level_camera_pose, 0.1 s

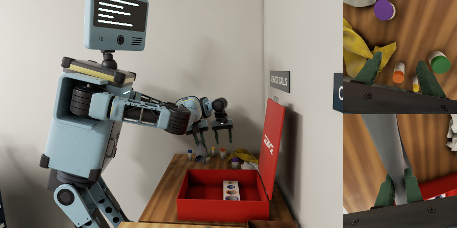R 125 372 1286, 21 98 -3, 96 -21 -18, 18. L 267 398 1435, 8 100 -1, -98 8 20, 60. Base. Camera 1285, -1 16 99, 100 6 0
R531593571521598497596479482018 L567599609508600499402508520060 B500500500

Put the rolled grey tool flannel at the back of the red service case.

R531591563523597496596477483014
